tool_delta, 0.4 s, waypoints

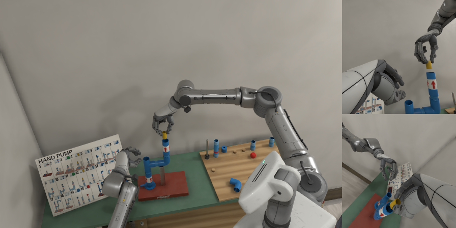R -83 922 1139, 0 100 0, -99 0 -10, 14, tips 16 36 135, 26 66 135, 7 67 136, -11 45 64. L -210 1001 1061, 46 59 66, 28 61 -74, 12, tips 16 -37 134, 26 -64 135, 6 -65 135, -11 -44 71. Base. Camera 1300, -3 58 81, 100 6 0

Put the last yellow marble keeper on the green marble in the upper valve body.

R499499504499500500486t501507498i500498499m500495498r500500500 L501500501500500500501t500500500i500500500m500500500r500500499 B500500500
